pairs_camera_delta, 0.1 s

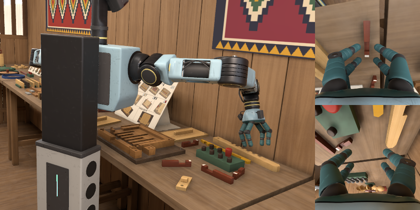R 390 149 1280, 7 99 -14, 92 -1 40, 68, tips 19 -42 131, 19 42 131, -19 42 131, -19 -43 131. L -497 -2 1927, -6 97 22, -48 -22 85, 29, tips 19 22 131, 19 -23 131, -19 -23 131, -19 22 131. Base. Camera 1313, 6 -97 -22

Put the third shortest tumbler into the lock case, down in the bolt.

R: position x=-2 y=-5 z=+34 rotation rx=-0.2 ry=-2.3 rz=-0.2 grip=+1 thumb thumb_x=+0 thumb_y=+0 thumb_z=+0 index index_x=+0 index_y=+1 index_z=+0 middle middle_x=+0 middle_y=+0 middle_z=+0 ring ring_x=+0 ring_y=+0 ring_z=+0 | L: position x=+0 y=+0 z=+0 grip=+1 thumb thumb_x=+0 thumb_y=+0 thumb_z=+0 index index_x=+0 index_y=+0 index_z=+0 middle middle_x=+0 middle_y=+0 middle_z=+0 ring ring_x=+0 ring_y=+0 ring_z=+0 | base forward=+0 left=+0 turn_left=+0.0
